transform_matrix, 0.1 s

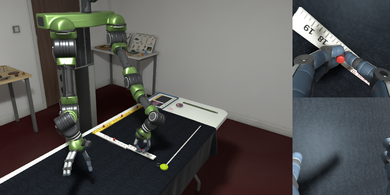R 520 -532 149, 47 -40 -79, 0 -89 46, 126, tips 0 -75 146, 12 74 147, -12 74 147. L 574 -108 43, -4 2 -100, -78 -63 2, 3, tips 0 13 145, 12 -4 145, -12 -10 147. Base. Camera 1256 -1072 903, -52 75 -40, 81 58 3
right matrix: 0.883 0.003 0.469 0.520 0.217 -0.889 -0.403 -0.532 0.416 0.457 -0.786 0.149; gripper: 0.126; thumb: 0.000 -0.075 0.146; index: 0.012 0.074 0.147; middle: -0.012 0.074 0.147
left matrix: 0.629 -0.776 -0.040 0.574 -0.776 -0.630 0.020 -0.108 -0.041 0.018 -0.999 0.043; gripper: 0.003; thumb: 0.000 0.013 0.145; index: 0.012 -0.004 0.145; middle: -0.012 -0.010 0.147
base: 0.000 0.000 0.000

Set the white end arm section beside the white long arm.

right matrix: 0.883 0.003 0.470 0.520 0.217 -0.889 -0.402 -0.532 0.416 0.457 -0.786 0.148
left matrix: 0.629 -0.776 -0.056 0.574 -0.776 -0.630 0.010 -0.109 -0.043 0.038 -0.998 0.040; gripper: 0.000; thumb: 0.000 0.009 0.144; index: 0.012 -0.004 0.144; middle: -0.012 -0.002 0.144
